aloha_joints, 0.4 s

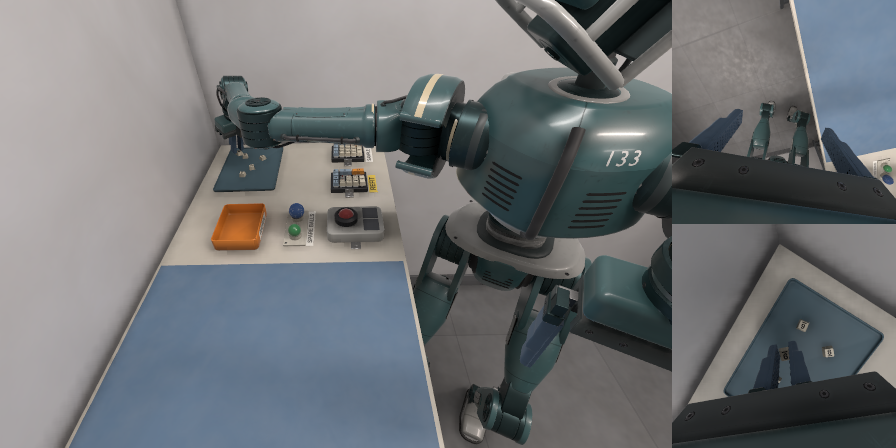R joints 87 65 97 64 97 70 -26, -25 -823 66, -6 -29 -95, -97 26 -1, 14. L joints 119 26 -92 96 -63 98 -108, 411 68 276, 0 0 -100, 0 -100 0, 110. Torso joints 373. Base. Camera 633 -68 586, -63 -39 -67, -50 87 -3
[2.072, 0.447, -1.602, 1.681, -1.099, 1.703, -1.882, 1.00, 1.526, 1.135, 1.699, 1.124, 1.696, 1.216, -0.458, 0.13, 0.373, 0.000, 0.000, 0.000]

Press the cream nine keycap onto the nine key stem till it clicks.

[2.073, 0.446, -1.601, 1.679, -1.098, 1.705, -1.883, 1.00, 1.486, 0.906, 1.683, 1.575, 1.592, 1.237, 0.089, 0.11, 0.372, 0.000, 0.000, 0.000]
